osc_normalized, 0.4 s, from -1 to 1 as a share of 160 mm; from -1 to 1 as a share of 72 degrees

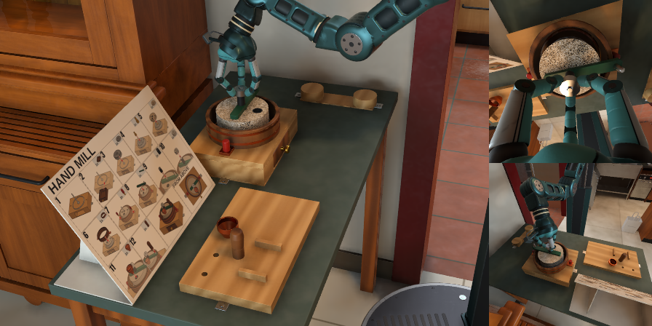R 558 -241 989, -1 0 -100, -90 -43 1, 26, tips 0 -22 152, 18 10 151, -19 11 152. Base. Camera 504 1232 1785, 3 -82 -57, -100 0 -6

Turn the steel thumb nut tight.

[0.000, -0.001, 0.005, -0.005, -0.005, -0.505, 0.85, 0.000, 0.000, 0.000, 0.000, 0.000, 0.000, 0.000, 0.000, 0.000, 0.000, 0.000, 0.000]
